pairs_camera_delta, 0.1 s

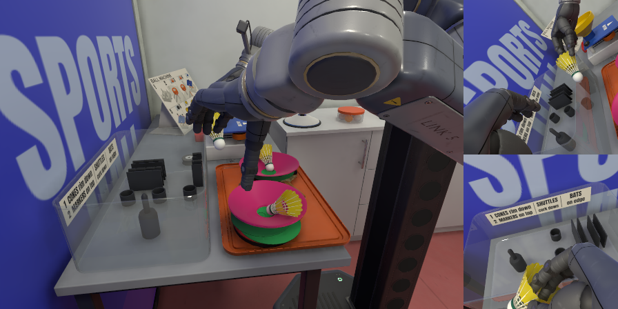R -24 -90 654, -2 93 -38, -92 13 37, 2, tips 15 38 124, 24 57 126, 7 54 125, -10 40 63, -21 39 57. L -4 -4 388, -22 74 64, 40 66 -63, 96, tips 15 12 123, 21 -106 124, 4 -106 125, -13 -107 122, -28 -104 102. Base. Camera 435, -3 -91 -40

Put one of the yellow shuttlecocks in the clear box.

R: position x=-42 y=-32 z=-3 rotation rx=+0.5 ry=-1.9 rz=+5.5 grip=-2 thumb thumb_x=+0 thumb_y=+3 thumb_z=-1 index index_x=+0 index_y=-1 index_z=+0 middle middle_x=+0 middle_y=-2 middle_z=-1 ring ring_x=+0 ring_y=+0 ring_z=+0 little little_x=+0 little_y=+0 little_z=+0 | L: position x=+0 y=+0 z=+0
